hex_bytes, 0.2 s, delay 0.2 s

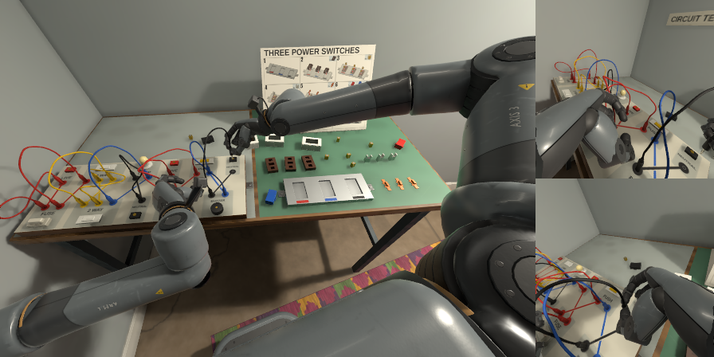R -112 411 451, -57 69 -46, -44 22 87, 0, tips 18 34 107, 25 56 108, 6 45 63, -14 43 57. L -207 418 327, 16 63 76, 95 9 -28, 10, tips 17 -28 107, 26 -65 109, 6 -44 75, -13 -40 67. Base. Head -20 50. Camera 1336, 0 77 64, 100 0 0

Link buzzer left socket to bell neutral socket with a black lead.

79E80088D7DB8277EBFFF8008008008007F37FA8008008008008008007FA8027FB81A83B808E5C800800800800800800800800800800800800800800800800800
